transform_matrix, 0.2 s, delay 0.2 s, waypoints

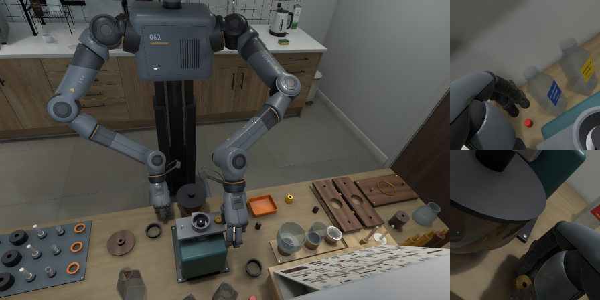R 421 -97 18, 0 -1 -100, 100 2 0, 16, tips 17 28 123, 25 59 125, 6 62 124, -14 43 57. L 661 83 217, 1 -7 -100, -100 -3 -1, 59, tips 16 -14 124, 28 -90 125, 6 -90 124, -13 -40 67. Base. Camera 1032 -77 915, -70 23 -68, 24 97 8
right matrix: -0.024 1.000 0.003 0.421 1.000 0.024 -0.005 -0.097 -0.005 0.003 -1.000 0.018; gripper: 0.016; thumb: 0.017 0.028 0.123; index: 0.025 0.059 0.125; middle: 0.006 0.062 0.124; ring: -0.014 0.043 0.057
left matrix: 0.033 -0.999 0.010 0.661 -0.997 -0.034 -0.069 0.083 0.070 -0.008 -0.998 0.217; gripper: 0.059; thumb: 0.016 -0.014 0.124; index: 0.028 -0.090 0.125; middle: 0.006 -0.090 0.124; ring: -0.013 -0.040 0.067
base: 0.000 0.000 0.000

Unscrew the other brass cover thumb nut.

right matrix: -0.039 0.999 0.005 0.419 0.999 0.039 -0.004 -0.098 -0.004 0.005 -1.000 0.018; gripper: 0.001; thumb: 0.019 0.040 0.119; index: 0.024 0.052 0.123; middle: 0.006 0.058 0.122; ring: -0.013 0.042 0.057
left matrix: 0.021 -1.000 0.012 0.650 -0.997 -0.022 -0.068 0.073 0.069 -0.010 -0.998 0.215; gripper: 0.075; thumb: 0.012 0.002 0.123; index: 0.027 -0.089 0.124
base: 0.000 0.000 0.001
